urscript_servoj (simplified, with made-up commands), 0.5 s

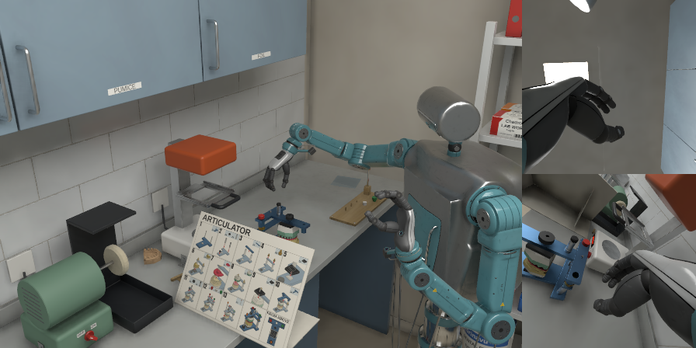R joints 19 66 10 98 77 -80 -12, 456 -481 1108, 2 1 -100, 96 29 2, 34, tips 15 22 125, 24 71 125, 6 72 125. L joints 0 9 -1 138 6 25 -5, 384 216 1344, 85 -7 52, 53 9 -84, 36, tips 15 -21 124, 24 -72 126, 6 -72 125. Torso joints 386. Base. Camera 890 1261 1896, -19 -90 -38, -98 21 -2
right: servoj([0.3370, 1.1535, 0.1780, 1.7110, 1.3418, -1.4018, -0.2063])
right: rq_move(164)
right: set_thumb([0.015, 0.022, 0.125])
right: set_index([0.024, 0.071, 0.125])
right: set_middle([0.006, 0.072, 0.125])
left: servoj([0.0010, 0.1501, -0.0183, 2.4037, 0.1009, 0.4425, -0.0937])
left: rq_move(159)
left: set_thumb([0.015, -0.021, 0.124])
left: set_index([0.024, -0.072, 0.126])
left: set_middle([0.006, -0.072, 0.125])
set_torso([0.386])
set_base([0.000, 0.000, 0.0000])

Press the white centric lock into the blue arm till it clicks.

right: servoj([-0.0548, 1.0638, 0.7445, 1.7366, 1.1840, -1.5288, -0.1525])
left: servoj([-0.0004, 0.1476, -0.0186, 2.4039, 0.1006, 0.4424, -0.0950])
